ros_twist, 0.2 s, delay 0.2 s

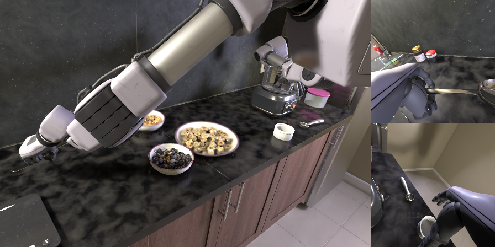R 557 -268 199, 9 1 -100, -62 -78 -6, 96, tips 15 -12 123, 26 105 124, 5 106 125, -16 106 122, -40 102 103. L 317 722 71, 26 -6 -96, -24 -97 -1, 0, tips 14 -42 107, 21 -48 109, 5 -45 64, -12 -43 57, -28 -40 52. Base. Camera -398 456 593, 85 -22 -48, -21 -97 8

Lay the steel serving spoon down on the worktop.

right_twist: {linear: {x: 0.000, y: 0.000, z: 0.000}, angular: {x: 0.00, y: 0.00, z: 0.00}}
right_gripper: {position: 0.096}
right_thumb: {thumb_x: 0.000, thumb_y: 0.000, thumb_z: 0.000}
right_index: {index_x: 0.000, index_y: 0.000, index_z: 0.000}
right_middle: {middle_x: 0.000, middle_y: 0.000, middle_z: 0.000}
right_ring: {ring_x: 0.000, ring_y: 0.000, ring_z: 0.000}
right_little: {little_x: 0.000, little_y: 0.000, little_z: 0.000}
left_twist: {linear: {x: 0.003, y: 0.023, z: -0.128}, angular: {x: -0.03, y: -0.02, z: 0.14}}
left_gripper: {position: 0.000}
left_thumb: {thumb_x: 0.000, thumb_y: 0.000, thumb_z: 0.000}
left_index: {index_x: 0.000, index_y: 0.000, index_z: 0.000}
left_middle: {middle_x: 0.000, middle_y: 0.000, middle_z: 0.000}
left_ring: {ring_x: 0.000, ring_y: 0.000, ring_z: 0.000}
left_little: {little_x: 0.000, little_y: 0.000, little_z: 0.000}
cmd_vel: {linear: {x: 0.000, y: 0.000}, angular: {z: 0.00}}
